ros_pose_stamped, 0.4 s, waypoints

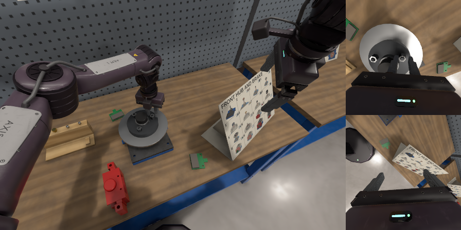R 444 -236 453, 29 0 -96, 94 -19 28, 110. L 612 93 150, 0 0 -100, -25 -97 0, 27. Base. Head 0 50. Camera 134 -1 720, 63 0 -77, 0 -100 0
right_pose: {position: {x: 0.4439, y: -0.2356, z: 0.4535}, orientation: {x: 0.764, y: 0.629, z: 0.113, w: 0.093}}
right_gripper: {position: 0.1100}
left_pose: {position: {x: 0.6117, y: 0.0926, z: 0.1498}, orientation: {x: 0.992, y: -0.126, z: 0.000, w: 0.000}}
left_gripper: {position: 0.0271}
base: {forward: 0.0000, left: 0.0000, turn_left: 0.000}
head: {pan: -0.001, tilt: 0.879}

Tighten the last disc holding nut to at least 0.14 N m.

right_pose: {position: {x: 0.4439, y: -0.2358, z: 0.4534}, orientation: {x: 0.764, y: 0.629, z: 0.113, w: 0.093}}
left_pose: {position: {x: 0.6121, y: 0.0905, z: 0.1493}, orientation: {x: 0.949, y: 0.316, z: 0.000, w: -0.001}}
base: {forward: 0.0000, left: 0.0001, turn_left: 0.000}
